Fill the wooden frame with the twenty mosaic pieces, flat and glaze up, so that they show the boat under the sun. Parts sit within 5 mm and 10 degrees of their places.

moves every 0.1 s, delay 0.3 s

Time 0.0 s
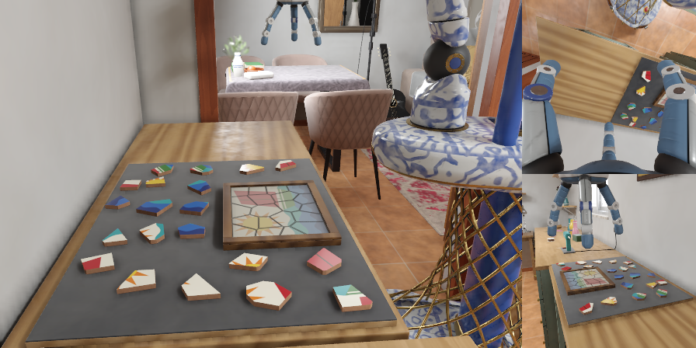C522 R522528562500600499486499401142t500418647i571541647m429541647e599458541

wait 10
R500502500
R500508500e500508500
R500515500e500517500
R500521500e500522500
R500526500e500522500
R500526500e500522500
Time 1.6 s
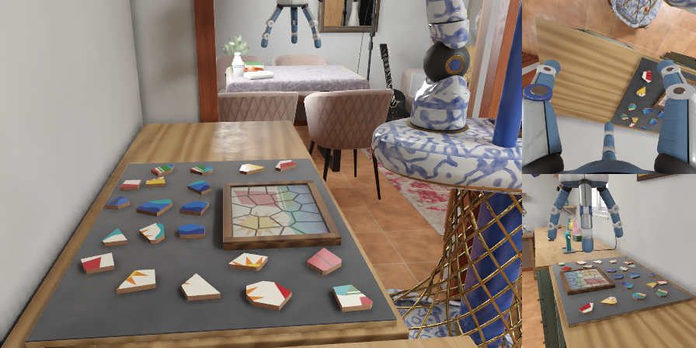C522 R522532562500600499486499401142t500418647i571541647m429541647e599462541

R500524500e500522500
R500521500e500521500
R500521500e500521500
R500520500e500521500
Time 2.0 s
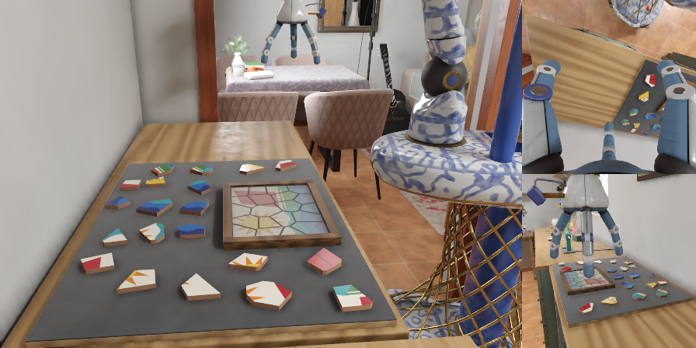C522 R522541562500600499486499401142t500418647i571541647m429541647e599469541

R500520500e500521500
R500520500e500521500
R500517500e501521500
R500511500e501517500
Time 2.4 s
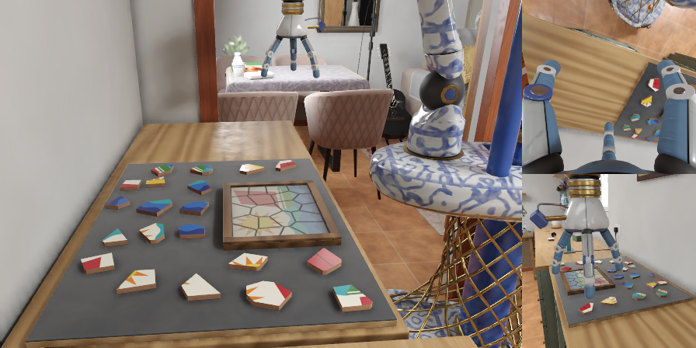C522 R522552562500600499486499401142t500418647i571541647m429541647e599480541

hold
R500500501
hold
hold
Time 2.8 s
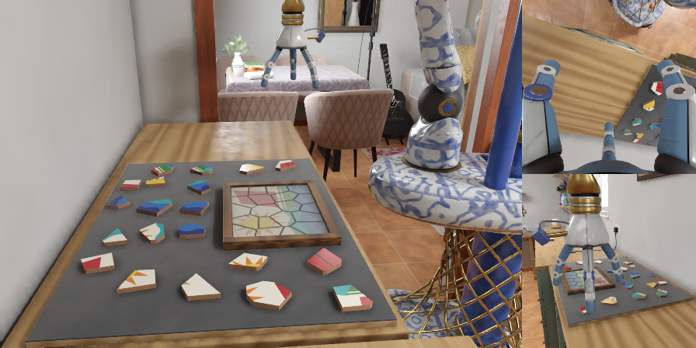C522 R522557562500600499486500401142t500418647i571541647m429541647e599487541

hold
B500500501
B500502506
B501504514
B501507523
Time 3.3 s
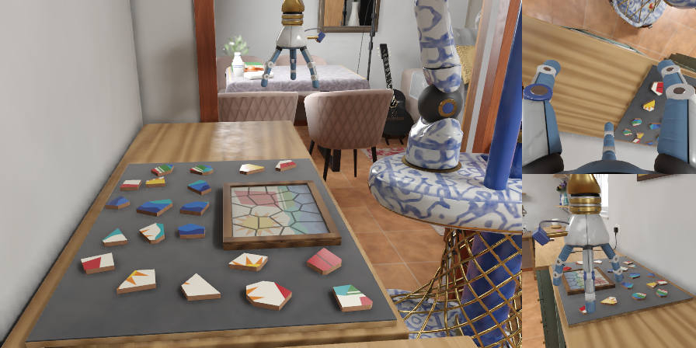C522 R522556562500600499486499401142t500418647i571541647m429541647e599487541

B502509530
B502512538
R500500499 B502514545
B502515551
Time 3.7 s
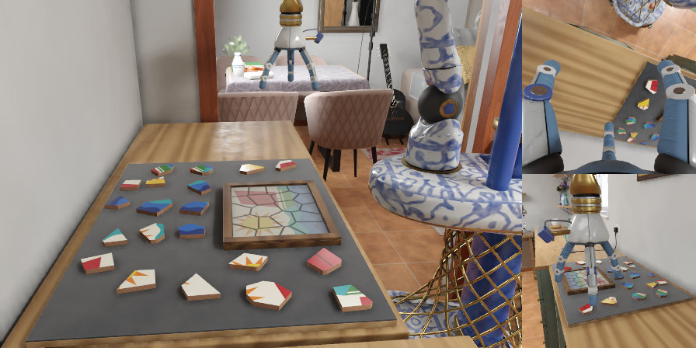C522 R520557555500600499491499400142t500418647i571541647m429541647e599487538

B503517558
B503520565
B503521569
B503522573
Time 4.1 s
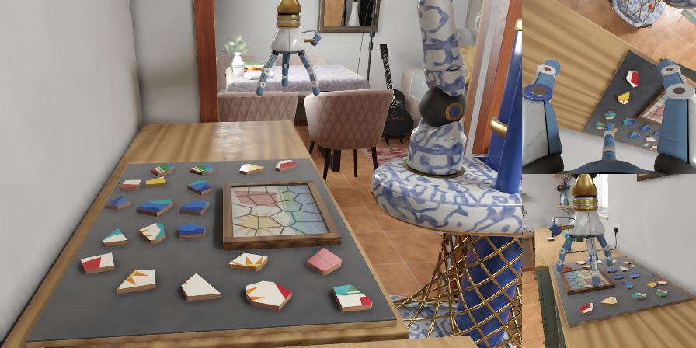C522 R517557529501600499507499400142t500418647i571541647m429541647e597487524

B503523577
R500500500 B503525581
B503526582
B503526585
